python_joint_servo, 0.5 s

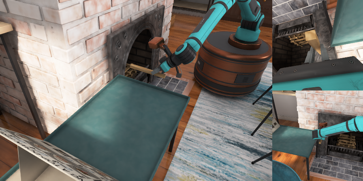R joints 94 55 68 -55 58 106, -165 -1029 516, -70 -12 -71, 19 -98 -3, 19. Base. Camera 370 -1839 1100, -51 62 -60, 75 66 3
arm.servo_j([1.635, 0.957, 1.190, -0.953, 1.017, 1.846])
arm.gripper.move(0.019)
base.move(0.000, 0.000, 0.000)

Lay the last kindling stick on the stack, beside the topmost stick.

arm.servo_j([1.664, 0.952, 1.252, -0.978, 0.980, 1.906])
arm.gripper.move(0.010)
